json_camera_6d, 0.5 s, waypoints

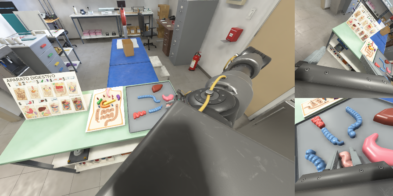R 160 59 780, -78 31 55, 17 -74 65, 35. L -526 332 73, -36 -10 93, 71 -67 20, 110. Base. Head -50 49. Camera 1488, 0 -66 -75
{"right": {"position": [0.160, 0.059, 0.780], "rotation": [-0.608, -0.596, -0.525, 0.165, -0.741, 0.651], "gripper": 0.035}, "left": {"position": [-0.526, 0.332, 0.073], "rotation": [-0.605, -0.733, -0.311, 0.710, -0.674, 0.204], "gripper": 0.110}, "base": [0.000, 0.000, 0.000], "head": [-0.875, 0.849]}

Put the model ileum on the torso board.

{"right": {"position": [0.102, 0.032, 0.731], "rotation": [-0.610, -0.591, -0.528, 0.153, -0.742, 0.653], "gripper": 0.023}, "left": {"position": [-0.526, 0.332, 0.073], "rotation": [-0.605, -0.733, -0.311, 0.710, -0.674, 0.204], "gripper": 0.110}, "base": [0.000, 0.000, 0.000], "head": [-0.875, 0.849]}
